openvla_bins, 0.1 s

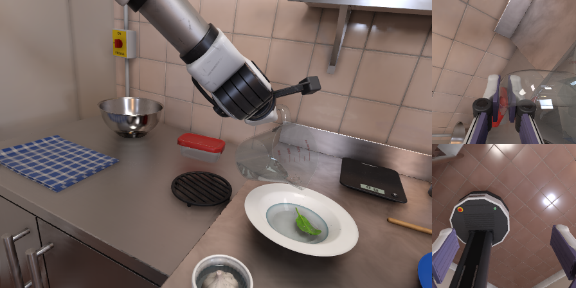R 71 171 -32, -11 91 39, 32 41 -86, 96. L 117 -69 580, 38 4 93, 17 98 -11, 8. Camera 377, 11 -91 -39

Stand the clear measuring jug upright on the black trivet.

128 128 128 128 128 128 255 128 128 128 128 128 128 1
